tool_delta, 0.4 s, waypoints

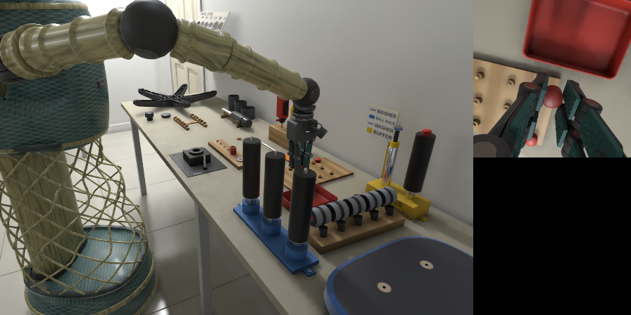R 201 454 947, 1 100 0, -90 1 -43, 20. Base. Camera 561, 0 42 91, 100 0 0

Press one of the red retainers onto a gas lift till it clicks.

R566586389499500500480 B500500500
